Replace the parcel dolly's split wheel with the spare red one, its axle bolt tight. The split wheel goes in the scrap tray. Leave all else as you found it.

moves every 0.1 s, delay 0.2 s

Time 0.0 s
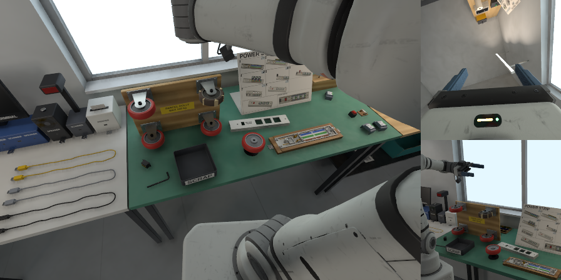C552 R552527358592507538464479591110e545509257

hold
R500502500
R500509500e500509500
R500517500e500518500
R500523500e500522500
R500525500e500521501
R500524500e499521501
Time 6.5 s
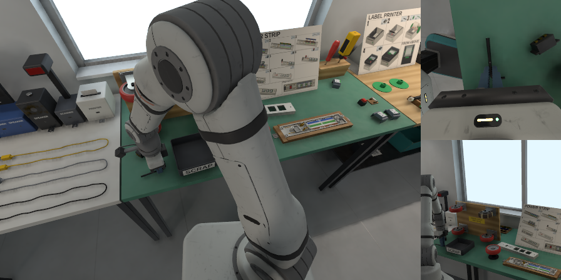C552 R456649339500600500459499591006e502521299

R522453512515470494500
R523457513517467492500
R522460514517467489500
R521461513517468487500
R521462515517469485500
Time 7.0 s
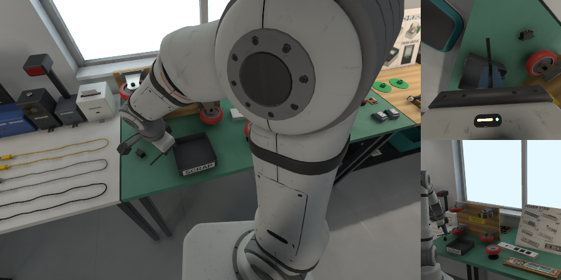C552 R466625345503597526420487558006e519512284

R521464517518469484500
R521465519518471481500
R522465521517473479500
R523467524517474477500
R524468527517476474500
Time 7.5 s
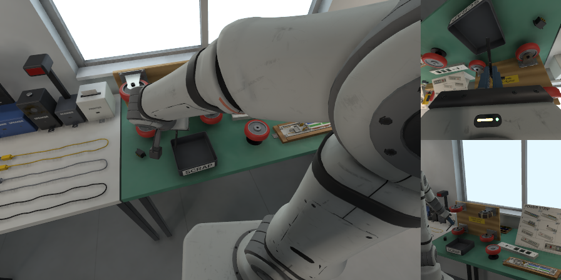C552 R477606353507583556400503508006e534509271

R525469529516479472500
R525470532515481470500
R527471535514483468500
R528472537513485467500
R529471540513488465500
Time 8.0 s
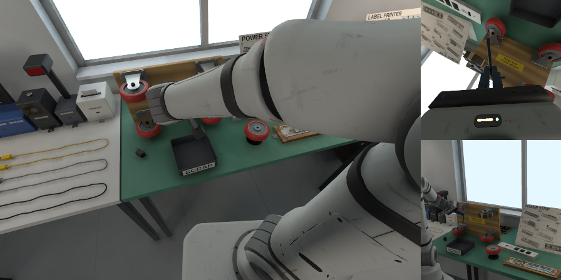C552 R492587370513555583423558473006e541508265

R531472543512491466500
R530482549508494472500
R527495552505497481500
R519507544503499490500
R510513531501500497500
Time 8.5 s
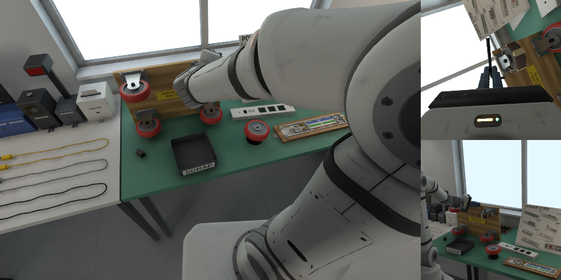C552 R507575393520528594474594477006e537509270

R504509515
R502504505
hold
hold
hold
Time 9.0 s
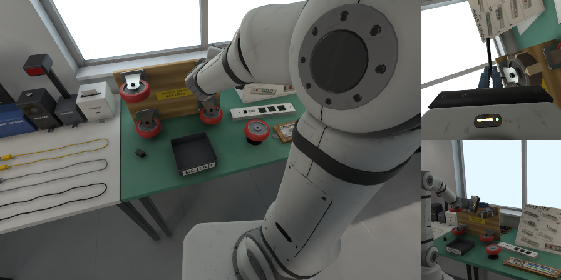C552 R511578404521526594480596479006e532510281

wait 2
R499501499
R499503498
R499505498
R500506499
R500505499
R500504499
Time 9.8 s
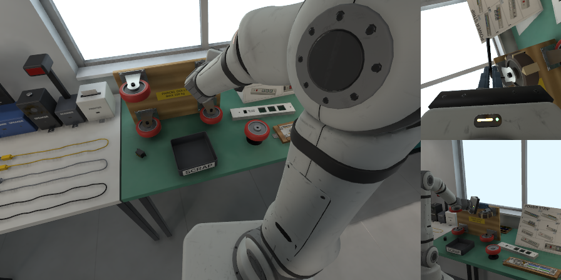C552 R511580404521526594479596479006e532510281

R499503499
R500502501
R502502502
hold
R501501501
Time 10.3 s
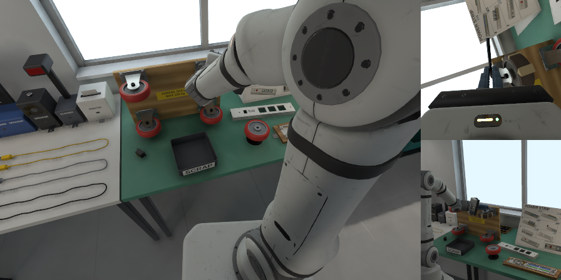C552 R511582404522526594479596479006e531510282

R500499500505500495500
R499498499510500490500
R498498498513500488500
R498498497513500488500
R498499497509500491500
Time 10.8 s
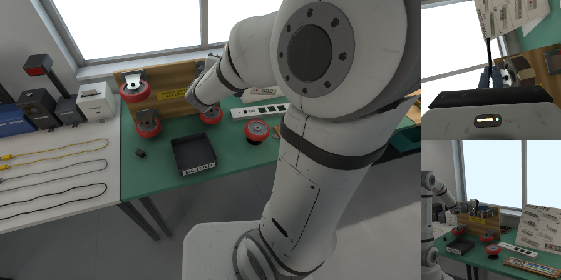C552 R511582404523514596488599488006e529511285

R498500497505500495500
R499501498502500498500
R499502498
hold
R499501499
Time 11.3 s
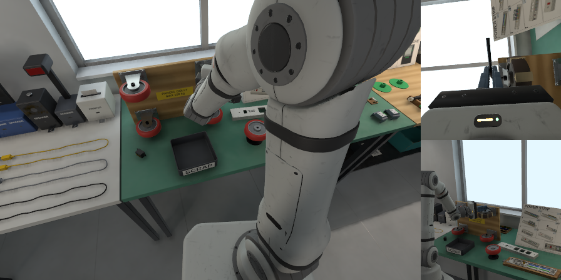C552 R510582403524500597500600500006e525512291

hold
hold
R500500500500500500500
hold
hold
hold
R500500500500500500512
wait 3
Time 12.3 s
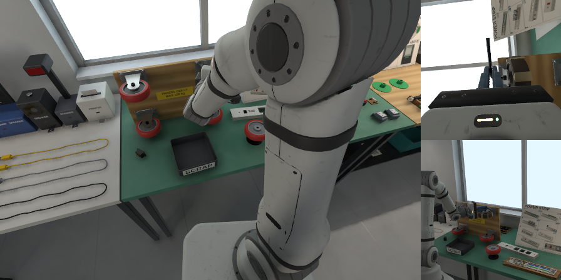C552 R510582402524499597500600501006e525512292

hold
hold
R500499498500500501500
R499496491500502504500
R500493487501506509482
R503492490503511519500
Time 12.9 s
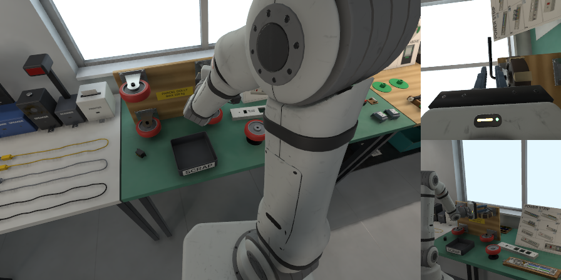C552 R510582402524500597499600501018e525512291

R506493496505516527500
R507494498506519531500
R506495498506520532500
R506496498507521532500
R506497497507521532500
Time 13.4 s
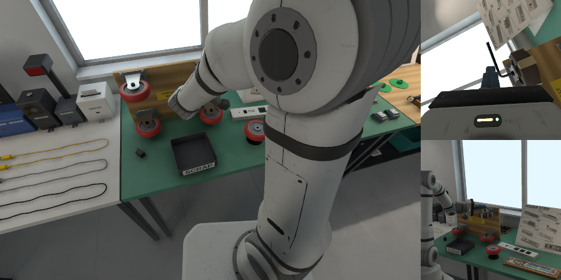C552 R512578398542505591468594509000e524512288

R505498497507522531500
R505497497507522531500
R504498497507523530500
R504498497507523530500
R503499497507524529500
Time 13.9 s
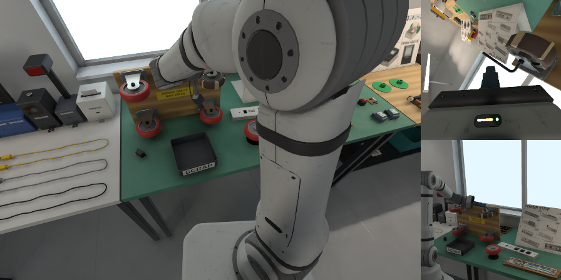C552 R515577397566531569428554545000e523513290

R503499497506525529500
R501500497505525529500
R501499496505525529500
R501499496505526528500
R502499497504526527500
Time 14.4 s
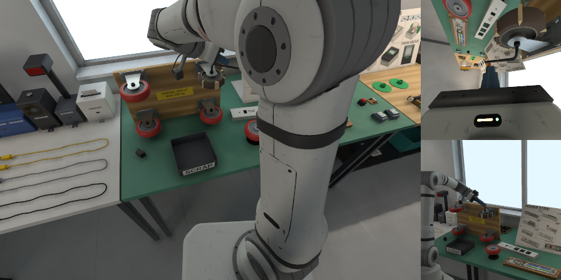C552 R516576395566562543441507580000e523513293

R502500498502527527500
R501501498501528527500
R501502497500528526500
R501503497498528526500
R502505498496528525500
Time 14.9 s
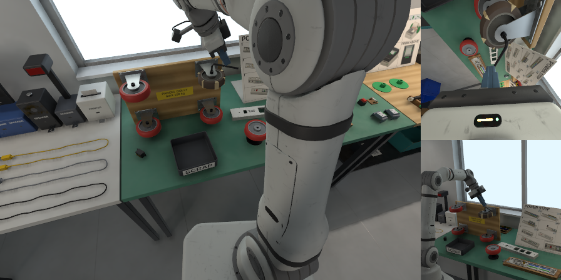C552 R517576393542589520491482598000e527514296

R502507499495527523500
R501510499495521518500
R502513499496514512500
R503517502498507506500
R504517506
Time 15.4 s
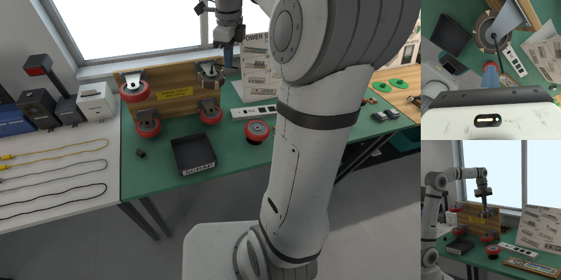C552 R518579392505600502544496590000e532514300

R505510509
R506503510
R504500507
hold
R502500502
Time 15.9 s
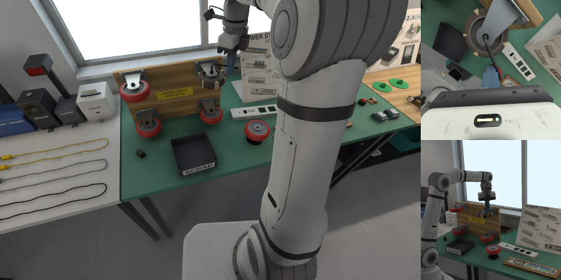C552 R520585396500600500550501587000e533516305

hold
hold
R507500511500501499500
R510499524500502499500
R506499543501504500500
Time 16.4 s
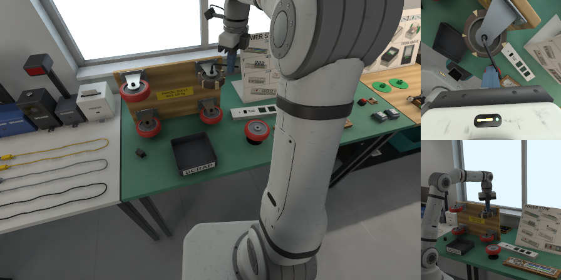C552 R520585396499600500550501587000e533516305

R493500556501505500500
R459501553500506499500
R429501537500507499500
R417499491501508500500
R426498445501509500500
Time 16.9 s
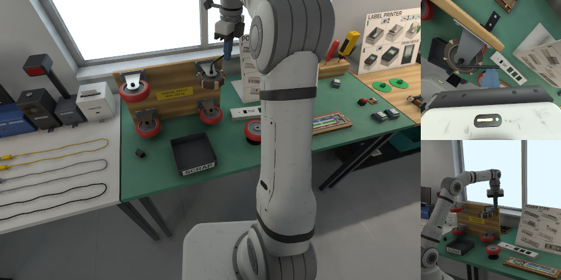C552 R515585417500600499556501583000e529529326

R470495421501509500500
R514498421500508500500
R552500444500508501500
R580499479500509501500
R578500524499509500500
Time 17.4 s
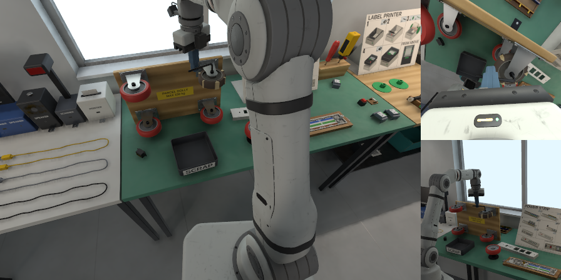C552 R492585394500600500568500573000e524518307

R550500566499508499500
R507501582499508499500
R457502570500509499500
R423501534500509499500
R415500480501509499500
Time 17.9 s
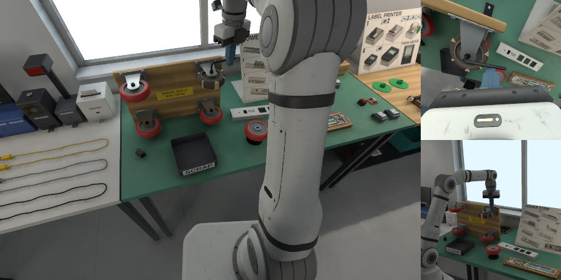C552 R519584410499600500579501561000e532523318

R441498439501509500500
R491495421501509501500
R531498426500508501500
R566500460500508501500
R585499501499509500500
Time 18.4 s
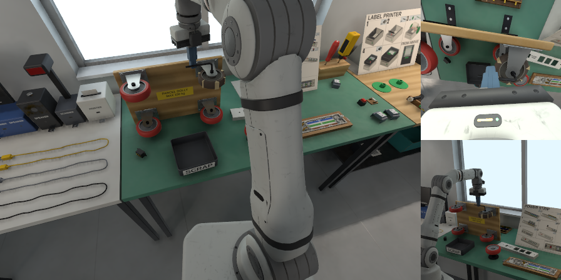C552 R490584398500600500588499547000e523520312

R567501546499509500500
R532501576499508500500
R485501577499508499500
R440502560500509499500
R417500513501509499500
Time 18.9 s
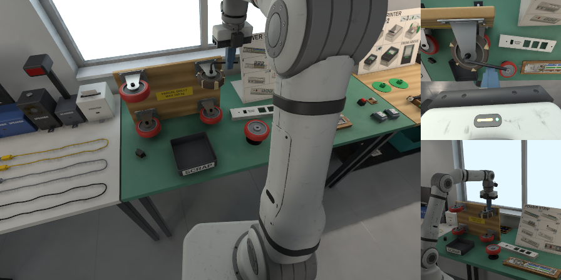C552 R520584405499600500595501532000e532520313

R420500460501509499500
R460496427501509500500
R511496420501509501500
R551499439500509501500
R579500479499508500500
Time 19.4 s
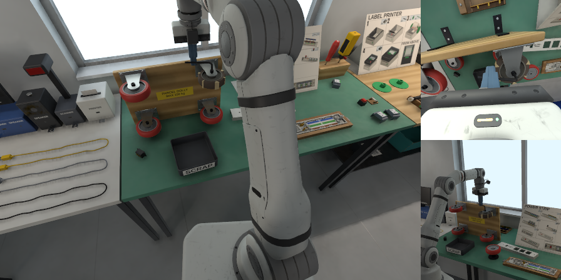C552 R489584407501600500598500517000e521523316

R579500524499508500500
R549501563499509500500
R511501581499509499500
R462502570500508499500
R425502541500509499500
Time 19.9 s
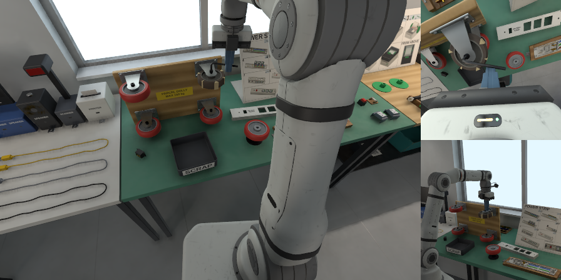C552 R519583400499600500600501499000e532518309

R417499486501509499500
R436499441501509500500
R487495420501509501500
R531498423500508501500
R564500459500508501500
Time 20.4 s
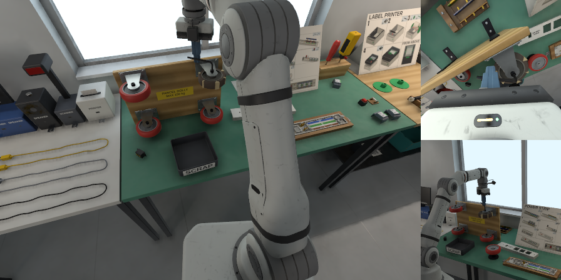C552 R489584407501600500598499482000e520526319

R582499504500509500500
R565501542499509500500
R531502560499507500500
R501501554499505499500
R487501538500504499500
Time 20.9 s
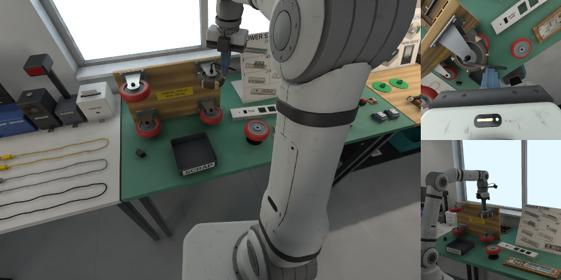C552 R517584395499600500594501467000e532516304

R485500522501503499500
R488499511501502500500
R494500505
R498500502
R500500500500500500500
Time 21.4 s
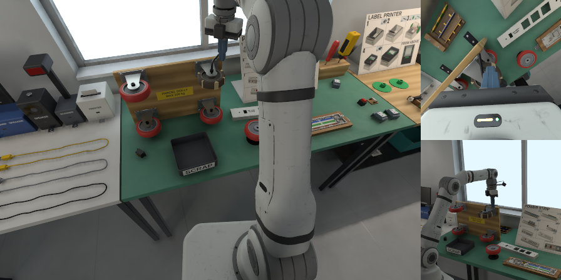C552 R513584414500600500592500460000e529526322

hold
hold
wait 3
R498487498
R496477496502500499528
R493481490508499497500
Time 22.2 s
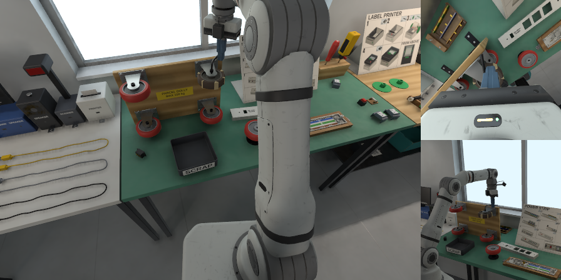C552 R513583414500600500592500460000e529526323

R490491485514498494500
R487496483519498492500
R487499484519498492500
R489506486515498494500
R492514490510499496500
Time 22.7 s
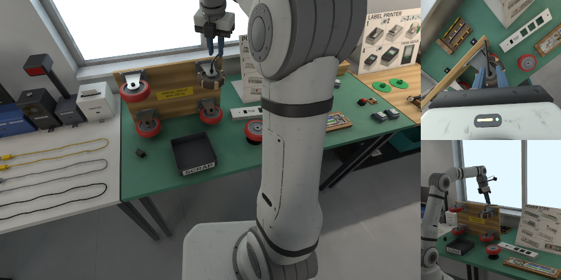C552 R508577408509597523592500462028e528518308

R496520495
R499522499
R501520502500500500500
R501516502500500500472
R501508501
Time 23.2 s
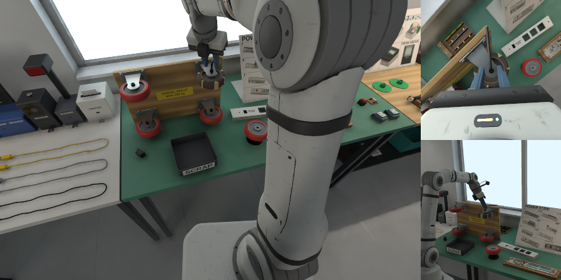C552 R505586404513593534593500463028e528514298

hold
hold
R500500500
hold
hold
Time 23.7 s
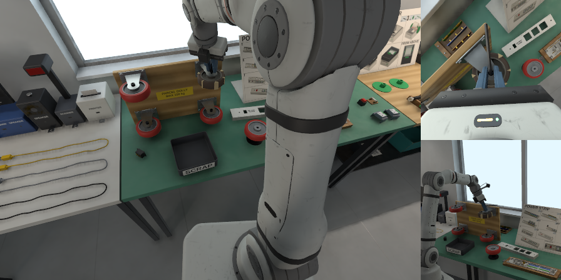C552 R505589405513593534593500463012e527514299

hold
R500488501
R500475501
R501468500
R502468499
R508473493
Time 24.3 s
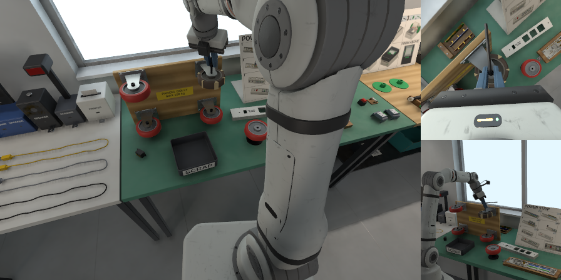C552 R505584405513593534593500463012e528514298

R517481483
R529491469
R537503461501500499500
R541517462
R541529469
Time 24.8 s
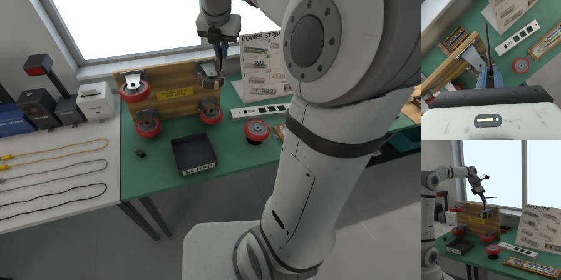C552 R515572395513593535593500463012e532511289

R539540479500499500500
R535547486501499500500
R533551491
R531552493501500499500
R530551493
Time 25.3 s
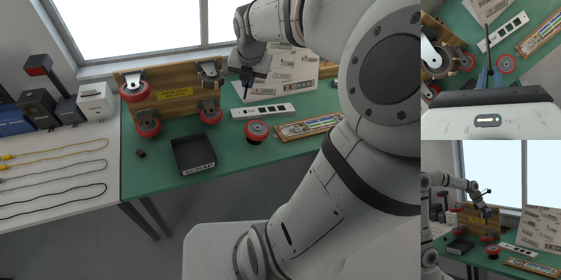C552 R533589383513592537593501464012e538509274

R528547493501499499500
R523537495
R516526497
R508513498
hold
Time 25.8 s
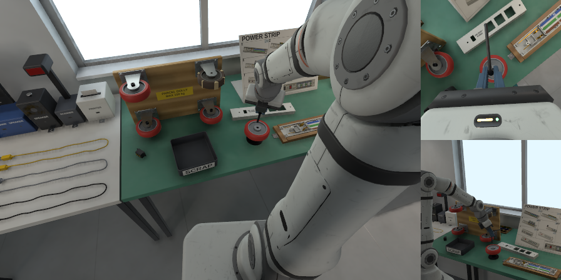C552 R550617379514591538594500465012e539509280

hold
hold
hold
hold
R499503501502500499500
R498507501503500498500
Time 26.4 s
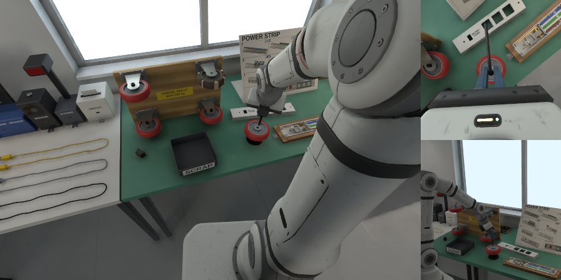C552 R551619379514591538594500465012e539510282

R498509500
R499509500
R500511500
R500513500
R500516500
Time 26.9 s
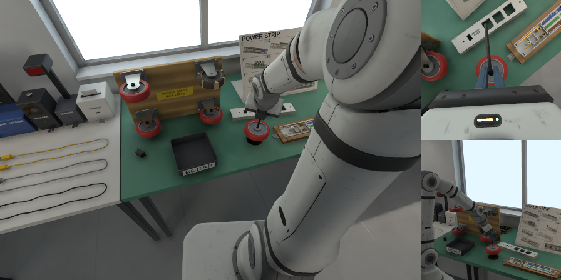C552 R550623380516590540594499465012e539510284

R500517499
R500511499
R500503500
hold
hold
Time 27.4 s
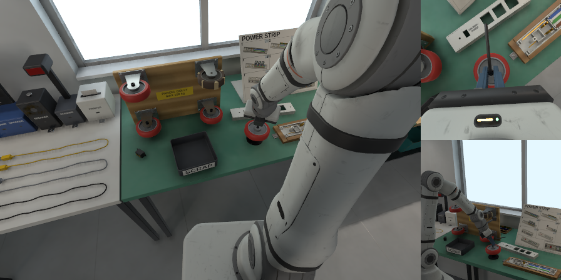C552 R550630379516590540594499465012e539511290

R500500500500500500516
hold
hold
hold
hold
hold
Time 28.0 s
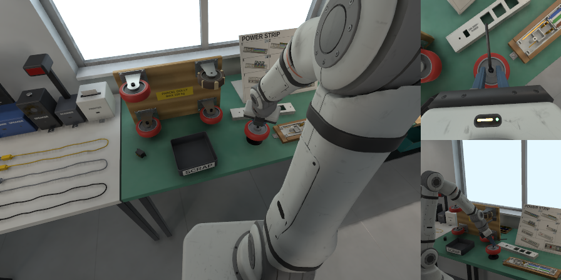C552 R550630379516590540594499465027e539511290

R499492499
R499479497
R497468496
R493462496500498500500
R483458498500494500540
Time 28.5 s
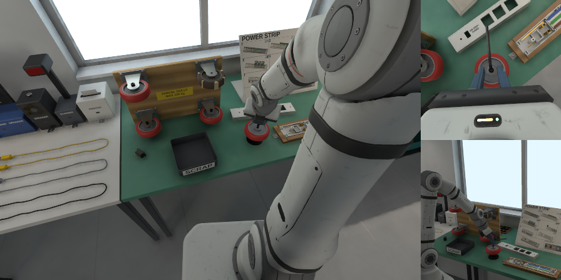C552 R550626379516590540594499465028e539510286

R471454501500488500540
R463452503500484500540
R460452505499481501540
R457456511499480501540
R453464520500479501540
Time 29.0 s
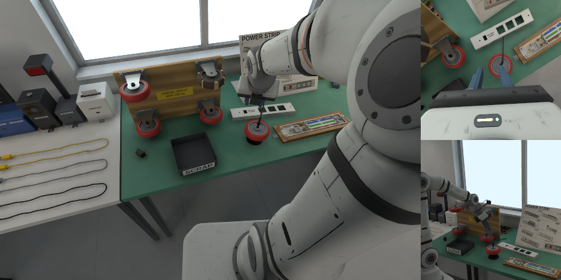C552 R538602378509590543598499481039e539508270

R452477530500480501540
R455490537500482500540
R462498536500486500535
R471500529500490501500
R483500517500494501500
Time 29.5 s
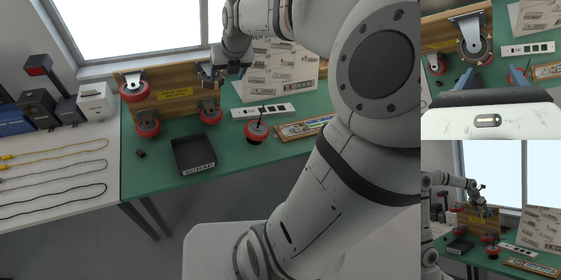C552 R514586391493590542598499517084e536509278

R493501507
R499500502
hold
hold
hold
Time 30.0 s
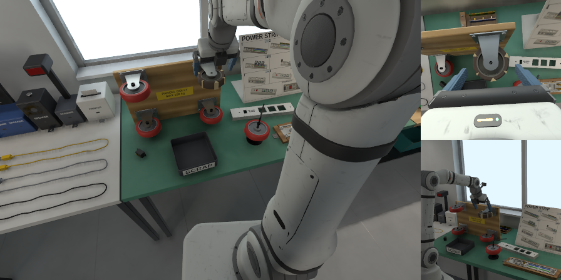C552 R505586399488591541596500527110e534511288

R499507502
R498514505
R497519508
R498519509
R498518508
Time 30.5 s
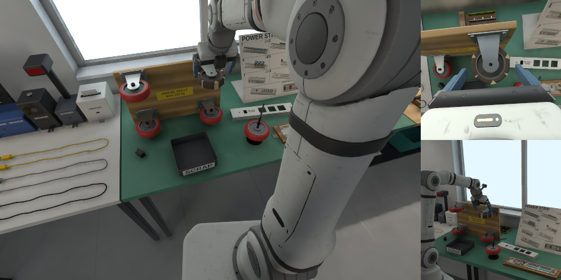C552 R505589400488591541596500527110e533511289

R498516507
R499510504
hold
hold
R500500500500500500460
